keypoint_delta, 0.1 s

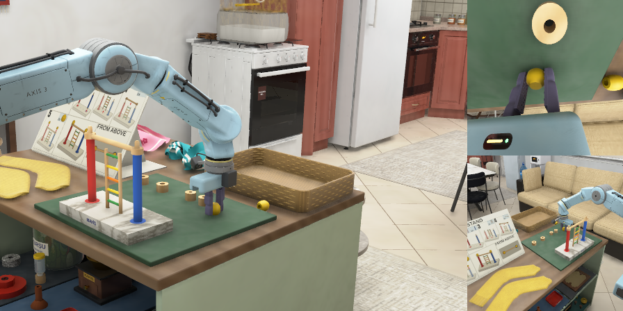R -21 523 1418, 0 100 0, 64 0 77, 26. Camera 1311, 1 27 96, 100 -3 0

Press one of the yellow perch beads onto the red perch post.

R500490500516500520483500480
